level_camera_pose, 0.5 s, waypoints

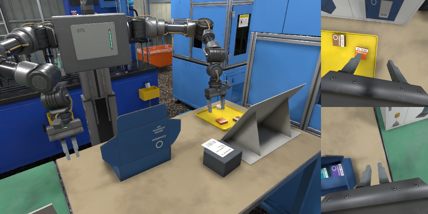R -335 470 615, 16 95 -27, -86 0 -52, 19. L 287 524 1052, 8 98 -18, -91 0 -42, 75. Base. Camera 633, -2 43 90, 100 4 0
R416617404516595473414500448019 L572631513508598482409500458075 B500500500

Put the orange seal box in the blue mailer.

L582640521507598484409500459075
